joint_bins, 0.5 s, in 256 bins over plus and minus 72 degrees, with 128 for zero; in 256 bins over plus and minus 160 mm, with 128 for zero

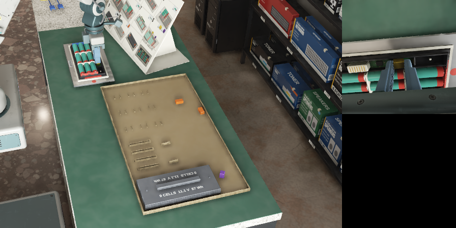R joints -28 35 4 112 -4 32 35, 464 245 37, 1 1 -100, -1 -100 -1, 17. Torso joints 549. Base. Camera 219 -1300 1105, 25 71 -65, 95 -30 4

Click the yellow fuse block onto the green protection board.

128 131 128 127 128 126 128 0 128 128 128 128
